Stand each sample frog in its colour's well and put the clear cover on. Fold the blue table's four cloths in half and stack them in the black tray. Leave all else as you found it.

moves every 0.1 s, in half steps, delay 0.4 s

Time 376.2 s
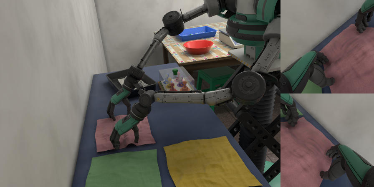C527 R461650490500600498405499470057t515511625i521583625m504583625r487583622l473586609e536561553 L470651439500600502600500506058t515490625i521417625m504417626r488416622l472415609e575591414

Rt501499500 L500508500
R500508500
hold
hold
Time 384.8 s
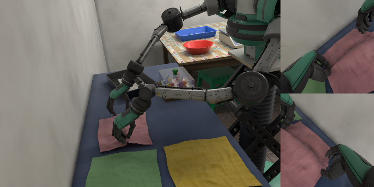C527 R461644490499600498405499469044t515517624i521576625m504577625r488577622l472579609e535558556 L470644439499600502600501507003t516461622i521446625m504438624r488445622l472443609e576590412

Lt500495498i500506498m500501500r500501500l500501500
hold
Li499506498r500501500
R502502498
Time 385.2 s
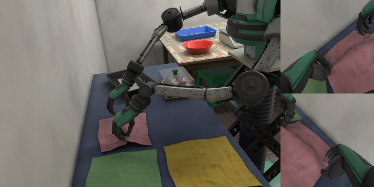C527 R461644490499600498405499469044t515517624i521576625m504577625r488577622l472579609e535558556 L470642439499600502600501507002t516460623i521446625m504440624r488447622l472445609e575590412

R503504496498502500500
R505508495498504500500
R507510495496506499500
R509516495496504499500
R507518497
R503516496498502500500
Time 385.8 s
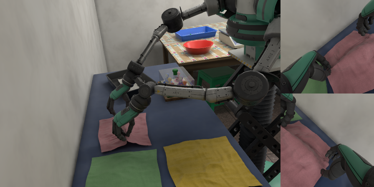C527 R461644489499600497405499470044t515517624i521576625m504577625r488577622l472579609e535558556 L470642439499600502600501507001t515460623i521447625m504441624r488448622l472446609e575590412

R500514498
R500512500
R500510502
hold
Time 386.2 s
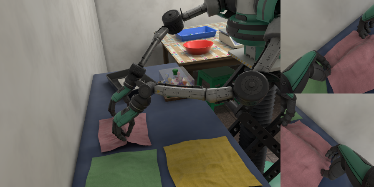C527 R462648489500600495404498473044t515517624i521576625m504577625r488577622l472579609e536560555 L470642439499600502600501507001t515460623i521447625m504441624r488448622l472446609e575590412

hold
hold
R502500500
R502502500
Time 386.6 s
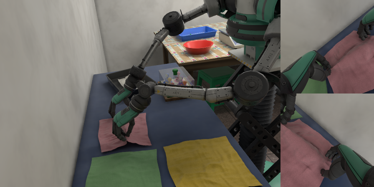C527 R462650488500600495404498473044t515517624i521576625m504577625r488577622l472579609e536562554 L470642439499600502600501507001t515460623i521447625m504441624r488448622l472446609e575590412

R500504500
R500506500
hold
R500506500t500501500
R500506500
hold
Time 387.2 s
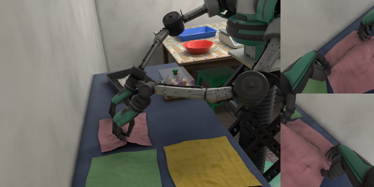C527 R462650488500600495404498473044t515517624i521576625m504577625r488577622l472579609e536562554 L470642439499600502600501507001t515460623i521447625m504441624r488448622l472446609e575590412

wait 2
Rt500505500i500496500m500496500r500496500l500496500
R504504501i500495500r500495500
R506506501m500495500r500495500l500496500
R506506501t500505500i500496500m500495500r500495500l500496500
R504504503i500496500m500495500l500496500
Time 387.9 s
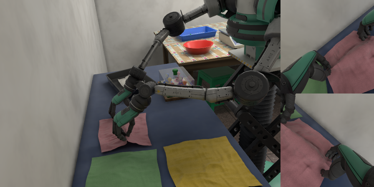C527 R462651488500600494404498473045t515516624i521576625m504576625r488577622l472579609e536562554 L470642439499600502600501507001t515460623i521447625m504441624r488448622l472446609e575590412

R506504503t500504500
Rt500505500
Rt500505500
R502506500i500498500r500494500l500494500
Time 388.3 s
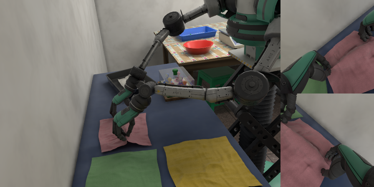C527 R463651488500600494404498473037t515519624i521571625m504572625r488571622l472573609e536562554 L470642439499600502600501507001t515460623i521447625m504441624r488448622l472446609e575590412

Rt501509498i500495499m500497499r500493500l500493500
R500504500t501511498i500494499m500496499
Rr500497500
R498504502l500498500
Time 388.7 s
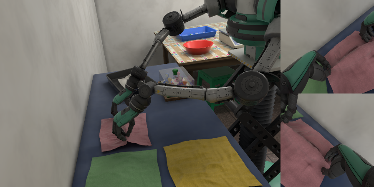C527 R464651489500600494404498473031t515522625i521568625m504569625r488569622l472571609e536562555 L470642439499600502600501507001t515460623i521447625m504441624r488448622l472446609e575590412

Rt500502499r500498500l500498500
Rt500501500r500498500l500498500
Rt500499501i500501501m500499501
Rt500498501l500499500
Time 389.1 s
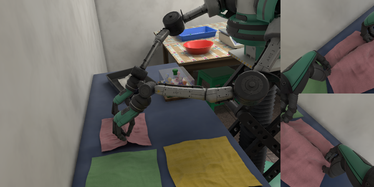C527 R464651489500600494404499473019t515529623i521562624m504565624r488562622l473564609e536562555 L470642439499600502600501507001t515460623i521447625m504441624r488448622l472446609e575590412

Rr500499500l500499500
Rt500499500i500499500m500499500r500498500l500498500
R500504500503500496500
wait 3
R504504503t500502500i500499500m500499500
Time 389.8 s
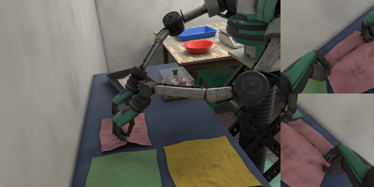C527 R464651489500600494404498473019t515529624i521562625m504564625r488559622l473561609e536562555 L470642439499600502600501507001t515460623i521447625m504441624r488448622l472446609e575590412

R506504503t500507499i500497499m500498500
R508504503t500509498i500496499m500497500
R508504503i500496499r500499500l500499500
R508504503m500495499
R510504504t500502500r500499500l500499500
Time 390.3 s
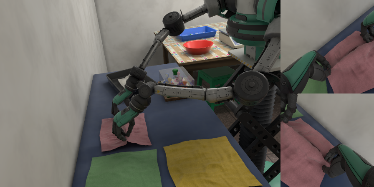C527 R463651489501600495404500473018t515529624i521561625m504563625r488558622l473560609e536562554 L470642439499600502600501507001t515460623i521447625m504441624r488448622l472446609e575590412

Ri500499500r500499500l500499500
Rt500502500r500499500l500498500
R504504501i500498500m500496500r500498500
hold
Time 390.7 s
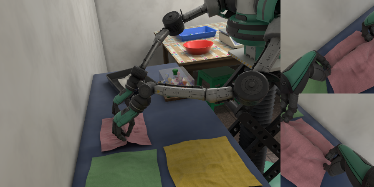C527 R464651489501600495404499473008t515537622i521556624m504563625r488557622l473559609e536562555 L470642439499600502600501507001t515460623i521447625m504441624r488448622l472446609e575590412

Rt500502499m500495499l500499500
Ri500498500r500499500l500498500
Rt500503500
hold
Rm500495499r500499500
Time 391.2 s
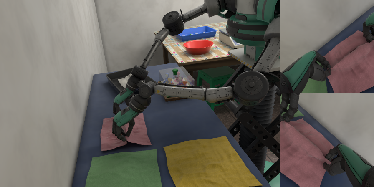C527 R465651489501600496404499473004t516539622i521555624m504561625r488554622l473557609e536562556 L470642439499600502600501507001t515460623i521447625m504441624r488448622l472446609e575590412

Rt500504499i500497499m500494499r500498500l500499500
hold
Rl500499500
Ri499496499r500499500
Rt500504499
Rl500499500
Rm500495499r500499500
R504504503m500495499
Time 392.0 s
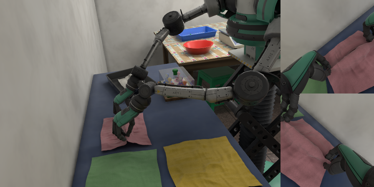C527 R465650489501600495404499473003t516540623i521554625m504560626r488552622l473554609e536562556 L470642439499600502600501507001t515460623i521447625m504441624r488448622l472446609e575590412

R504502503 L500496500
R504498503t501505499i500496499l499499500 L500494500
R502490500m500495499 L500488500
R502482500m500496499r500499500l500499500 L500484500
R500472500t500506498i500494498m500497499r500498500l500499500 L500478500
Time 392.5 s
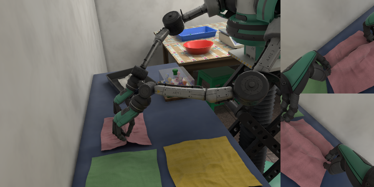C527 R465650489501600495404500473001t515540623i520554625m504558626r488551622l473553609e536562556 L470642439499600502600501507001t515460623i521447625m504441624r488448622l472446609e575590412

R500468500m500497499l500498500 L500476500
R500462500 L502470500
R500458500 L502466500
R500450502t500507498 L504460503
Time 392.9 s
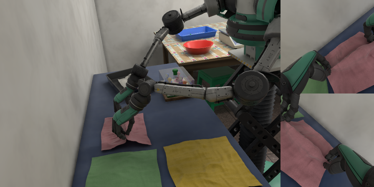C527 R465648489501600496404500473000t516540623i521554625m504555625r488550622l472552609e536561557 L470640439499600502600501507001t515460623i521447625m504441624r488448622l472446609e575590412

R502444500e495466519 L506456503
R504440503e494462521 L507454505
R508442503m500497499e498464524 L510454504
R510442504r500499500e500468524 L511456506
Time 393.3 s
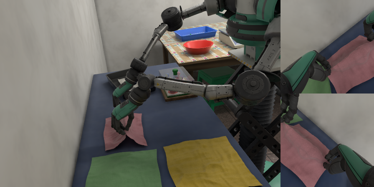C527 R465641489501600496404500473000t516540623i521554625m504554625r488549622l472550609e535557560 L471634439499600502600501507001t515460623i521447625m504441624r488448622l472446609e575589410

R511442506i499494498e501468527 L511456506
R513444506e502468525 L511456506
R513444506e502470523 L511456506
R513444506498500500500e504470525 L511456506500502500500
